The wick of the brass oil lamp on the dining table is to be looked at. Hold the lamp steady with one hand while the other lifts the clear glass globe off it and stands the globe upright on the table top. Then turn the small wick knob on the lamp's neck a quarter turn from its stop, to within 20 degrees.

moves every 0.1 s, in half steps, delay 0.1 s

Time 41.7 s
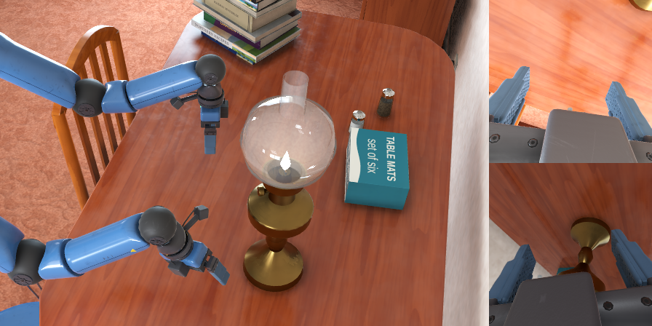C545 R491811471541590514417530546094e396795465 L489810579500600500503500400094e413774577

hold
R498496502498496498500 L500500498500500498500
R499488506497492496500 L501498496499502496500
R499476515492484491500 L502498489498506492500
R500462522487474486500 L505498483498508488500
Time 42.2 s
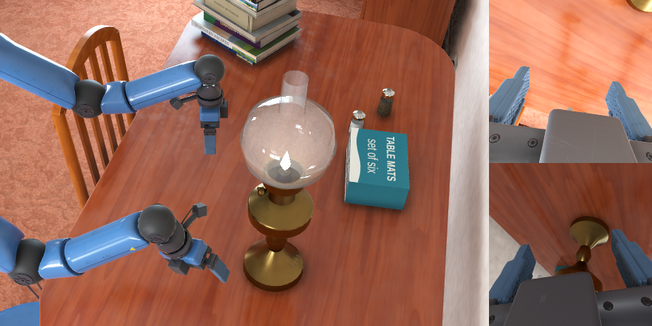C545 R491808473543589514415535539094e396795466 L490809578503600499501499400094e412776577

R500446533480464482500 L505498474497510484500
R504430542474454475500 L508496468496514478500
R507424545470448471500 L509494465495516476500
R507422545468448472500 L509496463493514477500
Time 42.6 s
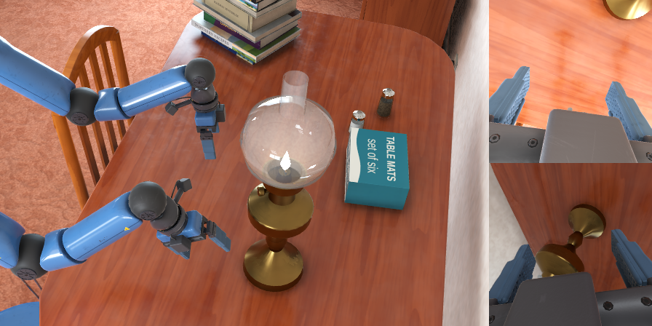C545 R492794481554583514416554502094e397794470 L492809572518598495491497400094e407781575

R510422547468450472500 L509496462493514475500
R512422547468450472500 L511496463495514475500
R513422546465452470500 L511494463495514476500
R516420548463454471500 L509494462495514476500
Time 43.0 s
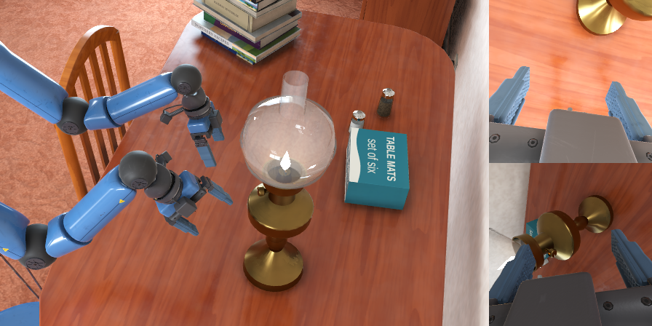C545 R495776491566574517438565457094e401791475 L494808563535593488479495402094e401787573

R518422547461454471500 L509496463495514475500
R520420547461456469500 L509494463495514475500
R520422549461458467500 L509494462495514475500
R520422549461460467500 L509494463495512475500
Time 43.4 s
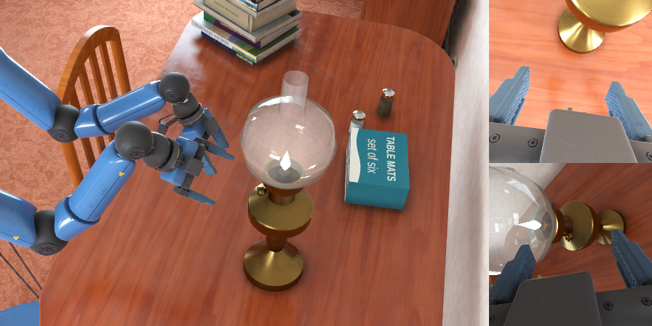C545 R499759502575562520473557422094e406785480 L496807555550584480468497405094e395793571

R524420548461462467500 L508494468495510476500
R526420550459464468500 L505494473498508482500
R527422552459466468500 L504496481498506488500
R527420554458466466500 L503498487498504492500
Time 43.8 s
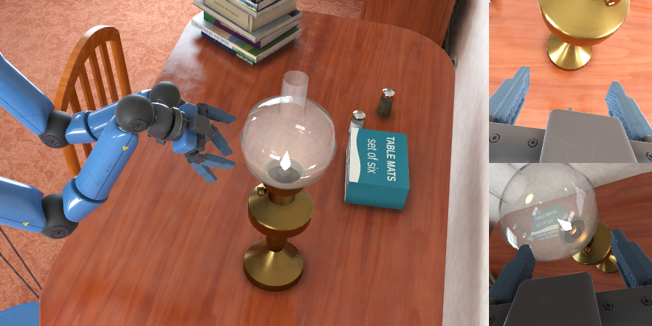C545 R504744512582551524505535407094e410779485 L497806549560576476462500407094e391796570

R526428548461472469500 L501500494499502494500
R522442538468478474500
R516460527478486480500
R508474517487492488500
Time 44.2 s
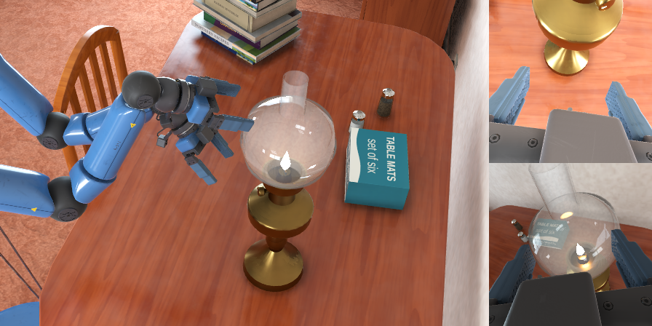C545 R510729522587539529530504405094e415771491 L498806548562574474461500408094e390797570

R504486507494496493500
R502494502497498496500
hold
hold
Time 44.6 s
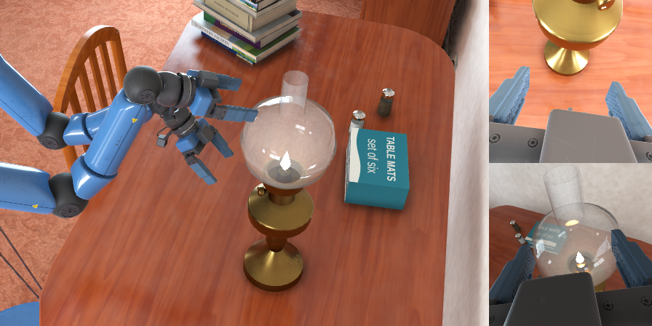C545 R511727524588537529532499405094e415770492 L498806548562574474461500408094e390797570

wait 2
L498504500
Re504502501 L498508500e502510500
Re509504502 L500514500e502516500
R500498500e511504502 L500516500e502518500
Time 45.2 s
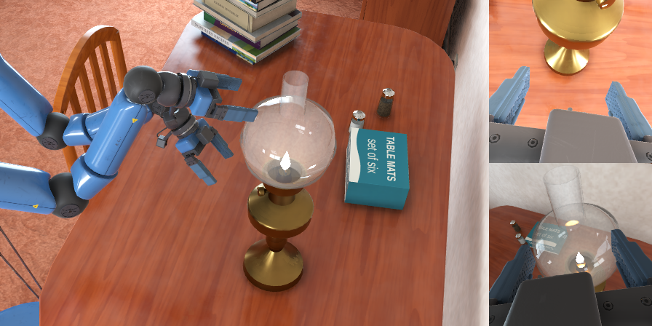C545 R511727523588537529532500405094e416771492 L498807548562574474461500408094e390799570

Re511504502 L500520500e502520500
Re511506504 L500526500e502526500
Re513508503 L500530500e502530500
Re513506503 L498530500e502532500
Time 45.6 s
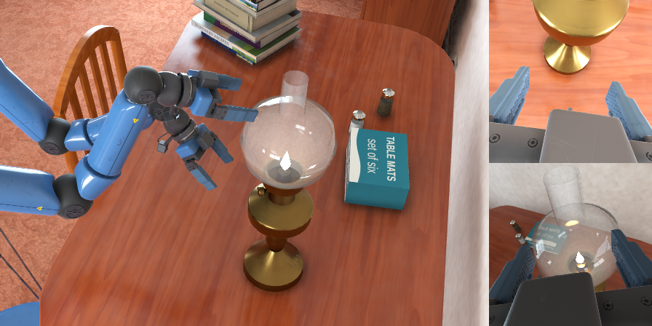C545 R511727524588537529532500405094e418772493 L498813548562574474461500408094e390804570

Re515506503 L498534500e502534500
Re515506505 L500536500e502538500
Re515508505 L500540500e502540500
Re515506503 L500540500e500540500
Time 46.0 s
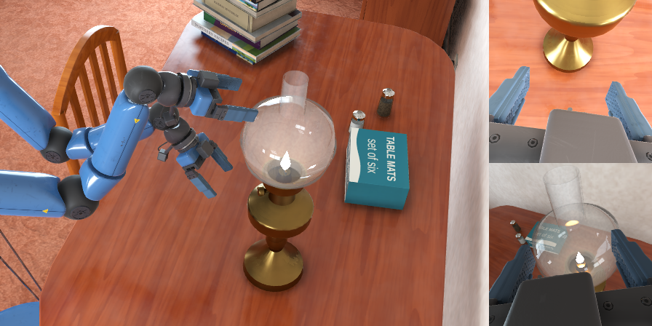C545 R511727523588537529532500405094e421774494 L498821548562574474461500408094e390813570

Re513506503 L500542500e500540500
Re513506503 L498542500e500540500
Re513504503 L498542500e500540500
Re511504504 L500542500e500540500
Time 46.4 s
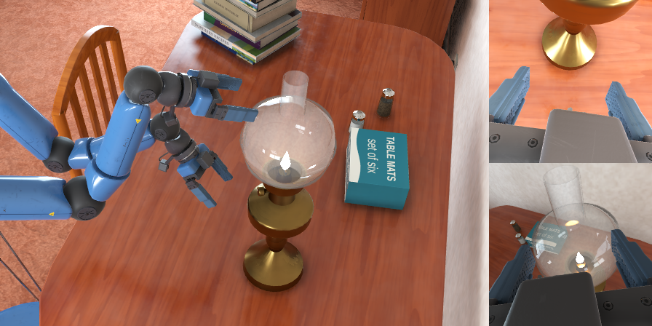C545 R511727524588537529532500405094e424776495 L498830548562574474461500408094e389822570

Re511504502 L500542500e500540500
Re511504502 L500540500e500540500
Re509504502 L498538500e502540500
Re509504502 L498534498e502538500
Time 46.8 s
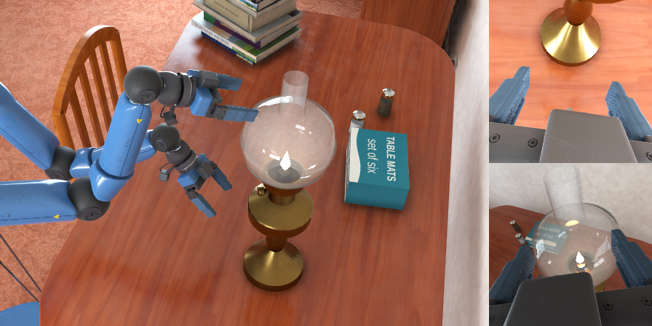C545 R511727524588537529532500405094e426776495 L498839548562574474461500408094e389829570

Re509504502 L500532498e504536499
Re506502501 L500530500e504536499
Re506502501 L500526500e504532501
Re504502501 L500522500e502524500
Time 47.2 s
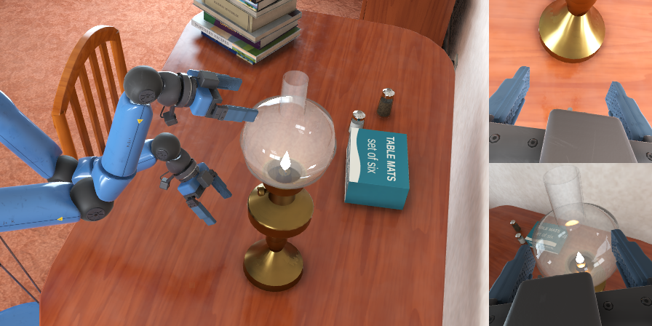C545 R511727523588537529532500405094e427777496 L498846548562574474461500408094e389837570

R498500500e502502500 L498518500e500518500
Re502502500 L498516500e500514500
L498510500e500510500
L500506500e502506500
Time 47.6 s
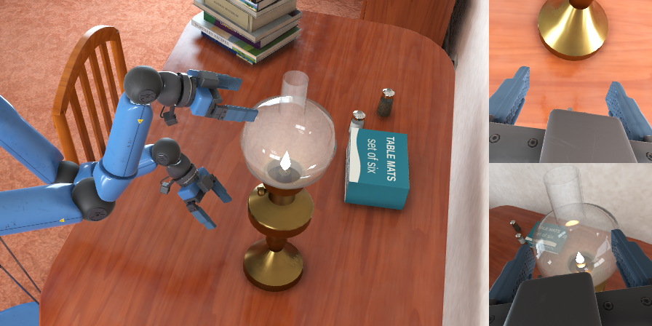C545 R511727524588537529532500405094e428778496 L498851548562574474461500408094e390842570

hold
hold
hold
L507502496499500496500
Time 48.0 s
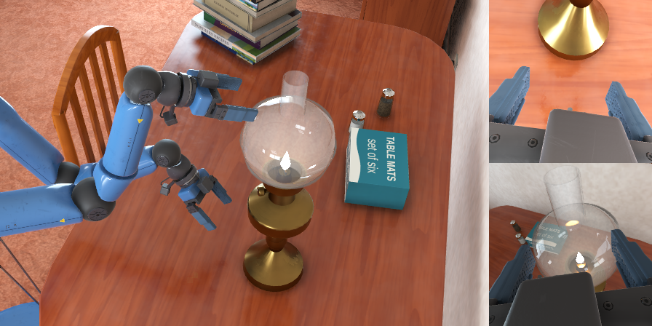C545 R511727524588537529532500405094e428778496 L498851548562574474461500408094e390843570

L519506492496500493500
L536510485493500485500
L551512477491500477500
L563514471488502472500
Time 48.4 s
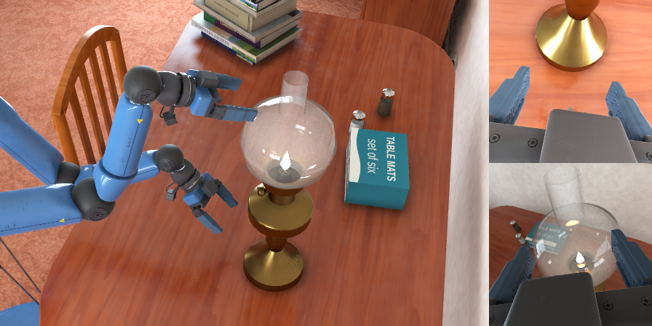C545 R510727524588537529532500405094e428778496 L504853546568568471461500408094e390842570

L573516469485502468500
L577518466485500466500
L575518466485500466500
L575516466487500468500
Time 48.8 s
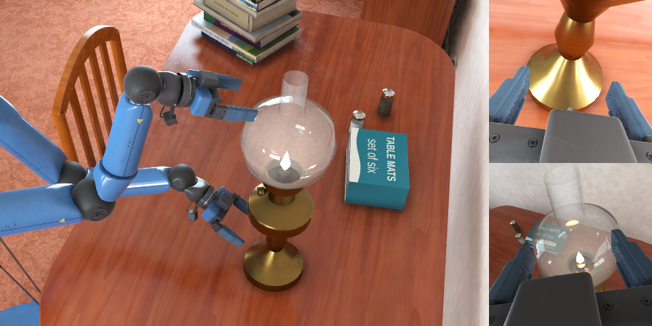C545 R510727524588537529532500405094e428778496 L522858537582544464460500408094e395839568

L573514469489500474500
R500500498 L564510473492498483500
L555508479
L541506481500500498500
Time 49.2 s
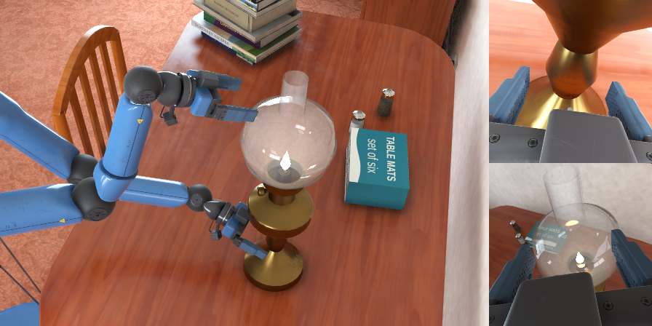C545 R511727523588537529532500405094e428778496 L537860531588530463461500408094e408826565

L528502488
hold
hold
L500502500
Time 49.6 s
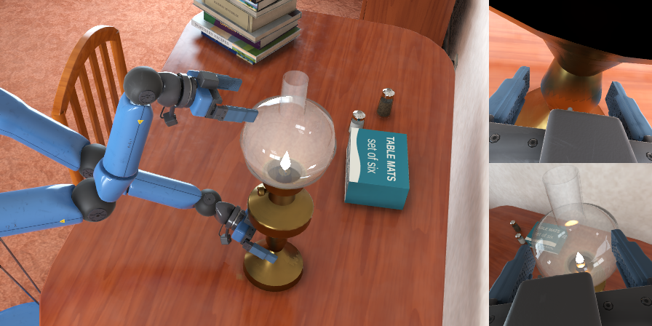C545 R511727523588537529532500405094e428778496 L540861530588530462461500408094e414818563

L500500500
hold
hold
hold
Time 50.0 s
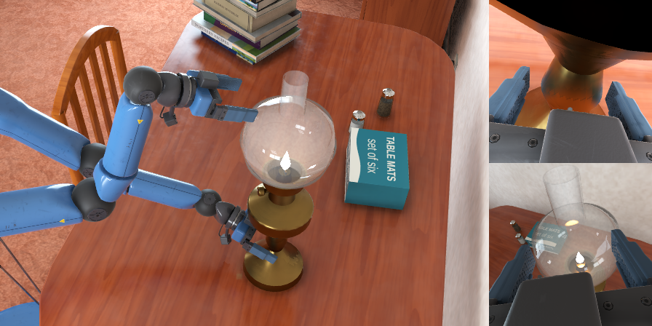C545 R511727523588537529532500405094e428778496 L540861530588530462461500408094e414817563

hold
hold
L500498498
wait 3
R507498503502500498484 L498498500500500500460
R518496507503500493500 L498498500500500500460
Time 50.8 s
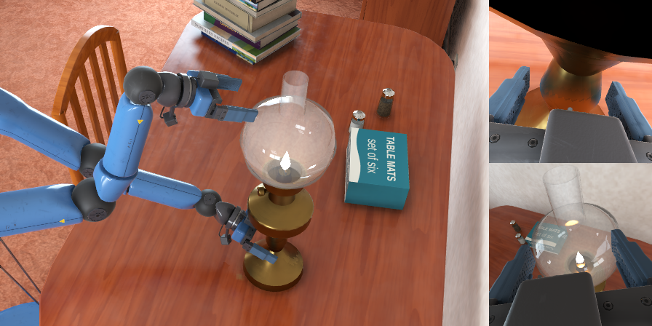C545 R511727524588537529532500405094e428778496 L540860530588530462461500408094e414817563

R533494510504500489500 L500500500500500500460
R546492515505500483500 L500500500
R559490521508500478500 L500500500502500500460
R568488523509500476500 L500500500502500500460
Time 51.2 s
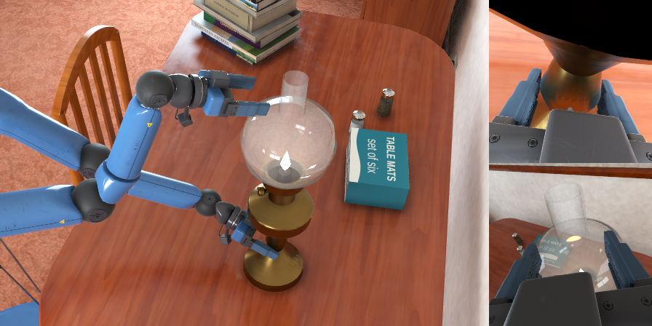C545 R521725527592525531532500405078e428779496 L540861530588530463461500408061e414817563

R568490521508500478500 L500500498500500500490
R563496518507500482500 L500500498500500500490
R554504516504500489500 L500500498500500500490
R544508514501500494500
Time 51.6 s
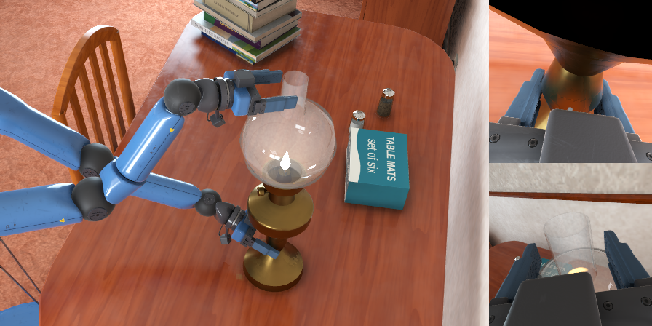C545 R535725532594512531532500405078e428776496 L540861530588530463461500408061e414817563

R531506510
R520506508
R511502504
hold
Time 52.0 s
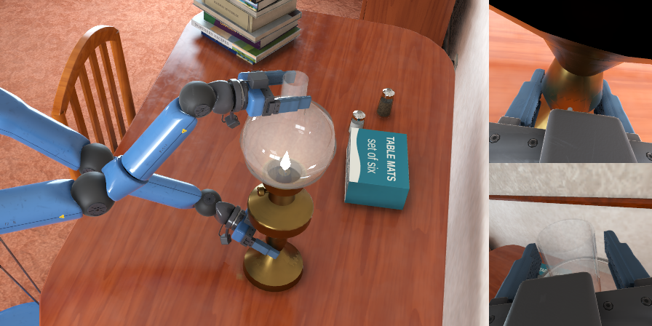C545 R541726534594511531532500405078e429773496 L540861530588530463461500408061e414817563

hold
R500500498
hold
hold
hold
R500498498
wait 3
R500500498500500500475
hold
hold
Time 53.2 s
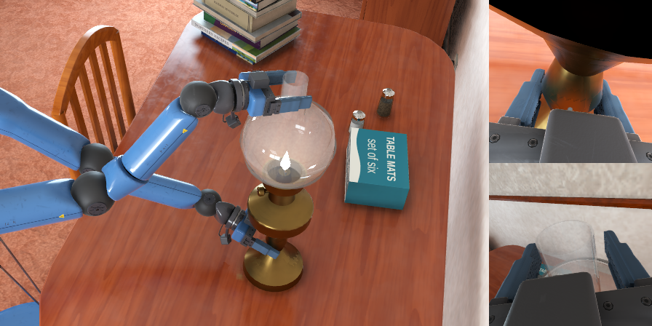C545 R541726533594510531532500405078e429773496 L540861530588530463461500408061e414817563

hold
hold
hold
hold
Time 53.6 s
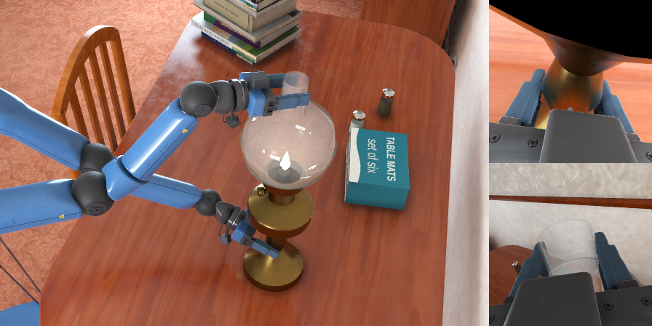C545 R541726533594510531532500405057e429773496 L540861530588530463461500408061e414817563

hold
R500494500500500500496
R500482500
R500464498
R500450498
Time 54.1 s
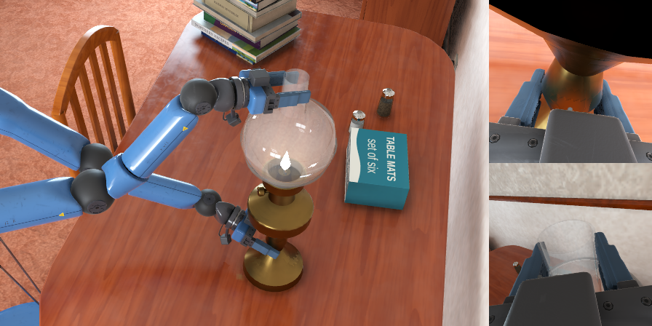C545 R541722533594511531532500405057e429769496 L540861530588530463461500408061e414817563

R498432498
R498414498
R498408498
R498416498
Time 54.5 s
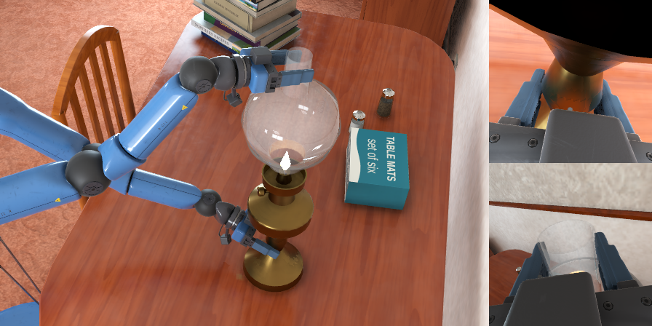C545 R541705533594510531532500405057e427751495 L540861530588530463461500408061e414817563

R500436500
R500456498
R498476498
R498490498
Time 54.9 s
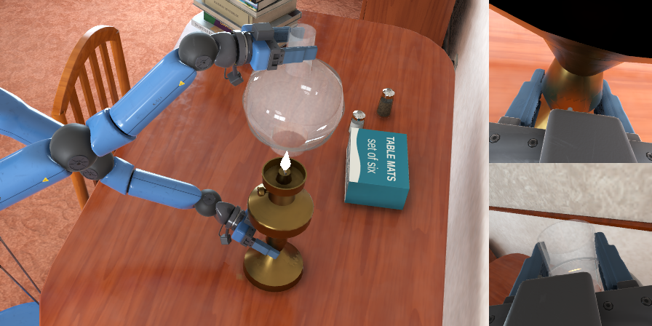C545 R541695533594510531532500405057e423735494 L541861530588530463461500408061e414817563

hold
hold
R492498491
R482498479500502500500
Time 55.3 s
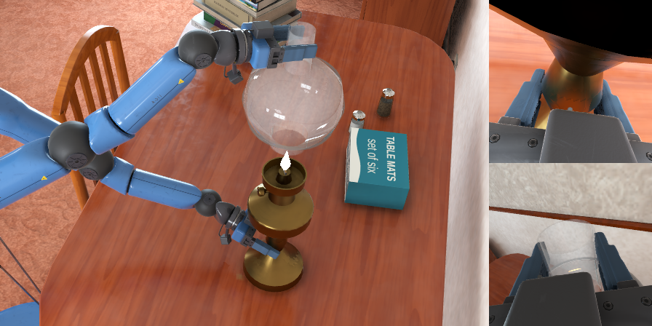C545 R540695533594511531532500405057e424737494 L540861530588530463461500408061e414817563

R467498466502504500500
R452498453502504500500
R439498439500506498500
R429500431500508498500
